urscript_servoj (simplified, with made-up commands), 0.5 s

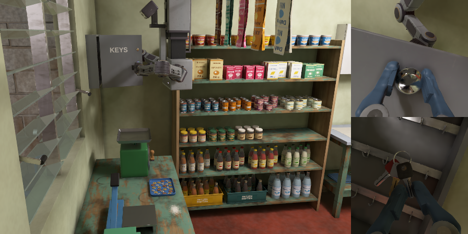R joints 124 52 30 129 -74 50 22, 474 -203 718, 92 15 35, -8 -83 56, 7. L joints 117 56 65 133 -15 -19 10, 284 -4 694, -7 -100 0, 0 0 -100, 29. Torso joints 790. Base. Camera 537 2136 927, -23 -93 -27, -97 24 0
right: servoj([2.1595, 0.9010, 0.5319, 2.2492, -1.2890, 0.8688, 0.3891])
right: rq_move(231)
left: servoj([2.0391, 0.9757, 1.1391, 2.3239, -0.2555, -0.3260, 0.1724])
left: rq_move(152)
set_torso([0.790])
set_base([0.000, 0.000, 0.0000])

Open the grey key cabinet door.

right: servoj([1.9263, 0.6915, 0.7989, 1.9415, -1.1265, 0.9478, 0.5293])
right: rq_move(254)
left: servoj([2.0375, 0.9784, 1.1381, 2.3252, -0.2567, -0.3242, 0.1747])
left: rq_move(255)
set_base([0.000, 0.000, -0.0002])
